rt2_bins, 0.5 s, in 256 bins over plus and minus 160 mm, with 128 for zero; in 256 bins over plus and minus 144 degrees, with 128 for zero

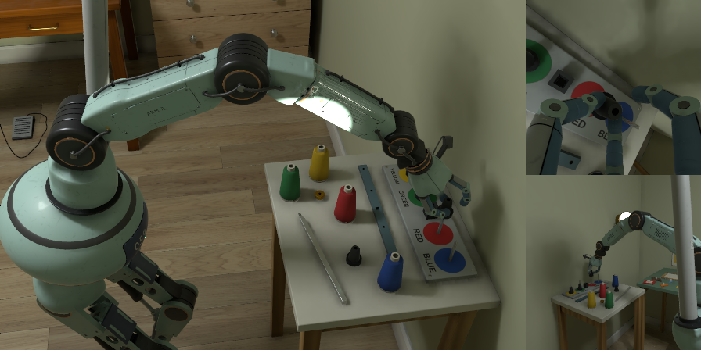R 743 142 122, 55 12 -82, 43 -89 16, 30, tips 0 -19 147, 28 16 147, -14 10 147. Base. Camera 537 -908 1198, -14 69 -71, 98 21 0

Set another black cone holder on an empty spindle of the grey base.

0 128 128 96 128 128 128 228 128 128 128 128 128 128 128 128 128 128 128 128
